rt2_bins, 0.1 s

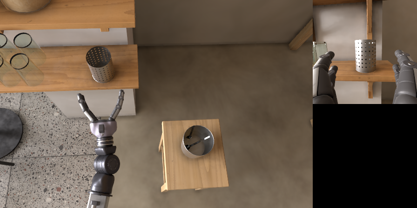R 855 -104 1022, 97 6 25, 6 -100 0, 126, tips 19 -74 146, 18 74 147, -18 74 147, -18 -74 147. Camera 485 -249 1885, 36 -6 -93, -6 -100 4

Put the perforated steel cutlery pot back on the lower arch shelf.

0 125 128 128 128 128 128 0 128 128 128 128 128 128 128 128 128 128 128 128
